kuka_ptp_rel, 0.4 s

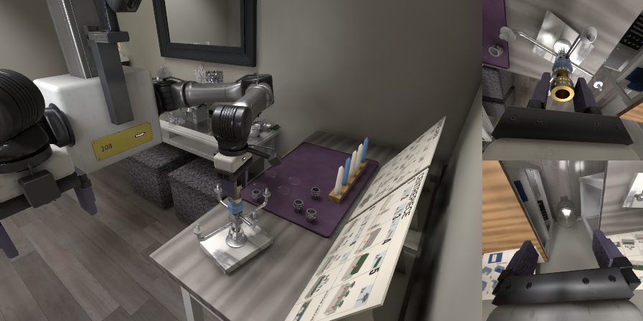R joints 110 57 -87 98 -76 108 -136, 500 -340 332, 0 0 -100, 0 100 0, 94. L joints 98 18 -91 89 -82 92 79, 540 26 208, 0 0 -100, 15 -99 0, 41. Torso joints 358. Base. Camera 905 -400 593, -55 68 -48, 79 62 -2

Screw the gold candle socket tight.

L: PTP_REL {A1 0.43, A2 0.00, A3 -0.49, A4 -0.01, A5 0.41, A6 -0.40, A7 17.81}
L: GRIP(1.1)
